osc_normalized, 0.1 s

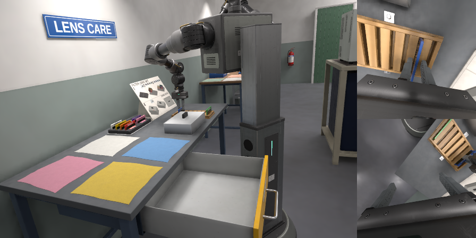R 463 -172 1125, 0 -1 -100, 1 100 -1, 110. L 510 100 895, -1 0 -100, 82 58 -1, 22. Base. Camera -895 945 1288, 83 -48 -28, -52 -85 -10

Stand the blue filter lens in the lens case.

[0.000, 0.000, 0.000, 0.000, 0.000, 0.000, -1.00, 0.000, 0.000, -0.012, 0.000, 0.000, 0.000, 0.60, 0.000, 0.000, 0.000]
